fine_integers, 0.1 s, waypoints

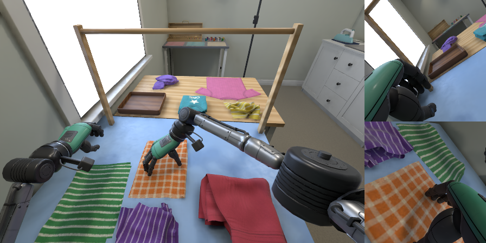R 519 118 794, 0 2 -100, -43 90 1, 96, tips 15 -11 123, 21 104 125, 4 105 125, -13 105 122, -27 102 104. L 528 342 905, 56 3 -82, -82 -2 -57, 26, tips 15 -26 124, 21 -68 125, 4 -67 125, -12 -68 121, -28 -70 109. Base. Head 6 29. Camera 157 9 1286, 79 9 -60, 10 -100 -1
51852,11803,79385,-6841,30599,232,9600,1530,-1108,12329,2108,10353,12476,358,10455,12506,-1268,10518,12197,-2741,10184,10362,52761,34198,90461,-19020,18404,-5582,2629,1502,-2629,12410,2103,-6774,12509,377,-6742,12500,-1212,-6799,12142,-2773,-7018,10935,0,0,0,997,4981

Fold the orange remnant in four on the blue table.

51788,11825,79146,-6977,30594,96,9600,1530,-698,12429,2105,10212,12523,508,10255,12606,-1263,10446,12201,-2751,10164,10395,52775,34208,90478,-19054,18453,-5570,2562,1513,-2598,12416,2100,-6782,12559,373,-6869,12500,-1214,-6794,12145,-2771,-7002,10933,5,2,1,1015,4861
